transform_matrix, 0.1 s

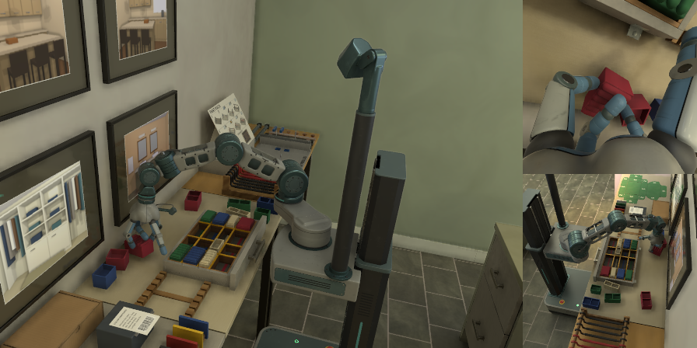R 646 153 843, 7 13 -99, 42 89 15, 56, tips 0 -37 158, 126 0 136, 0 39 158, 18 0 126. Base. Camera -83 1344 1749, 22 -88 -41, -96 -28 7
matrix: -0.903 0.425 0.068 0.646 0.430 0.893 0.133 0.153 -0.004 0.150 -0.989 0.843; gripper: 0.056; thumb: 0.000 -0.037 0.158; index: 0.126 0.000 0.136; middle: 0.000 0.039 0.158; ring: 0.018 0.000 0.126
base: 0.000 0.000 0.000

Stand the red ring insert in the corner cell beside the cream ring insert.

matrix: -0.903 0.424 0.066 0.620 0.429 0.893 0.133 0.158 -0.003 0.149 -0.989 0.851; gripper: 0.041; thumb: 0.000 -0.033 0.157; middle: 0.000 0.033 0.156
